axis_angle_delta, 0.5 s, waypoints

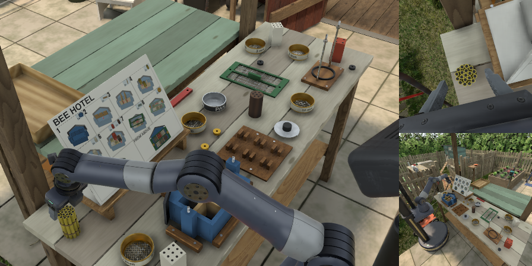R 741 235 135, 34 0 -94, 1 -100 0, 76. Base. Camera -27 663 1139, 43 -60 -67, -82 -58 0

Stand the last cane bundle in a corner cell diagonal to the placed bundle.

position: 0.9 0.0 -3.9
base: 0.0 0.0 0.0
